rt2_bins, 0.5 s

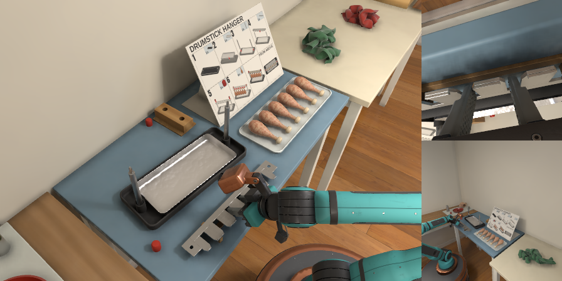R 372 129 30, 71 6 -71, -8 100 0, 41. Camera 55 539 838, 49 -47 -73, -69 -72 0

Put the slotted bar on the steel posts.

0 127 128 127 128 128 128 252
